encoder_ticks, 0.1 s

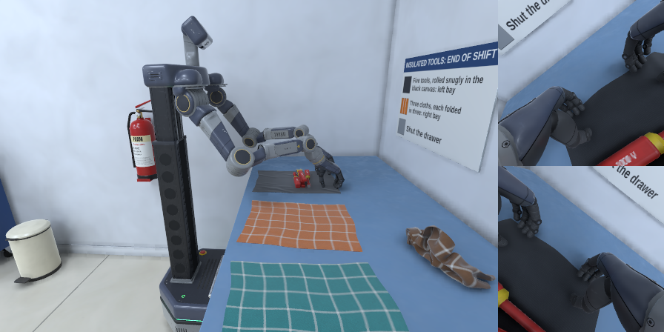R joints 21 47 -60 65 28 -54 28, 641 -87 836, 2 13 -99, 99 13 4, 36, tips 15 21 125, 21 73 125, 4 72 125, -12 73 121, -28 75 109. L joints 12 41 -39 63 20 -57 18, 644 83 836, 2 -13 -99, -99 14 -4, 37, tips 15 -20 124, 21 -73 125, 4 -72 125, -12 -72 121, -28 -74 109. Torso joints 602. Base. Camera 420 -1226 1282, -12 95 -30, 99 11 -4
2291,2579,1371,2784,2370,1437,2363,36,15,21,125,21,73,125,4,72,125,-12,73,121,-28,75,109,2186,2512,1601,2769,2279,1400,2249,37,15,-20,124,21,-73,125,4,-72,125,-12,-72,121,-28,-74,109,602,0,0,2048

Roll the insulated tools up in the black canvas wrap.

2295,2573,1369,2791,2365,1436,2363,28,15,26,125,21,69,125,4,67,125,-12,68,121,-28,71,109,2190,2504,1600,2775,2275,1402,2249,29,15,-24,124,21,-69,125,4,-67,125,-12,-69,121,-28,-70,109,602,0,0,2048
